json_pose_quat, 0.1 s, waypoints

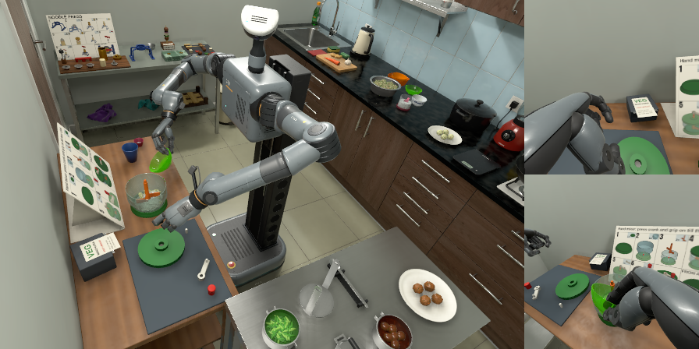R 392 -61 1014, -12 64 -76, 99 12 -6, 0, tips 16 40 124, 24 55 125, 6 53 125, -13 42 57. L 516 302 1026, 18 -45 -88, -93 -36 0, 21, tips 17 -20 107, 26 -72 109, 6 -44 75, -13 -40 66. Base. Camera 697 1022 1892, -45 -60 -66, -86 50 12
{"right": {"position": [0.392, -0.061, 1.014], "rotation": [0.276, -0.632, -0.694, -0.207], "gripper": 0.000, "thumb": [0.016, 0.040, 0.124], "index": [0.024, 0.055, 0.125], "middle": [0.006, 0.053, 0.125], "ring": [-0.013, 0.042, 0.057]}, "left": {"position": [0.516, 0.302, 1.026], "rotation": [0.140, 0.799, -0.548, 0.206], "gripper": 0.021, "thumb": [0.017, -0.020, 0.107], "index": [0.026, -0.072, 0.109], "middle": [0.006, -0.044, 0.075], "ring": [-0.013, -0.040, 0.066]}, "base": [0.000, 0.000, 0.000]}

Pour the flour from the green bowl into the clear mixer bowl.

{"right": {"position": [0.384, -0.133, 0.983], "rotation": [0.181, -0.624, -0.719, -0.245], "thumb": [0.022, 0.075, 0.105], "index": [0.023, 0.037, 0.117], "middle": [0.006, 0.035, 0.114], "ring": [-0.013, 0.041, 0.057]}, "left": {"position": [0.516, 0.301, 1.026], "rotation": [0.146, 0.797, -0.548, 0.208], "thumb": [0.017, -0.021, 0.108], "index": [0.026, -0.072, 0.108], "middle": [0.006, -0.044, 0.074], "ring": [-0.013, -0.041, 0.066]}}
